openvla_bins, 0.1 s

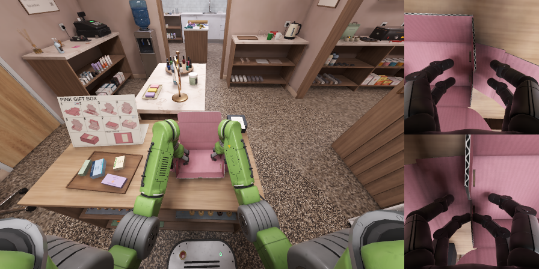R 106 119 738, 0 54 84, -100 2 -2, 55, tips 19 -36 147, 18 35 146, -18 6 143, -18 -7 143. L -126 129 679, 0 55 83, -100 1 -1, 59, tips 18 38 147, 18 -37 146, -18 -37 147, -18 38 147. Base. Camera 664, 0 -69 -73

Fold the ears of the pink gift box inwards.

128 128 128 128 128 128 113 128 128 128 128 128 128 128 128 128 128 128 128 128 128 128 128 128 128 121 128 128 128 128 128 128 128 128 128 128 128 128 128 128 128
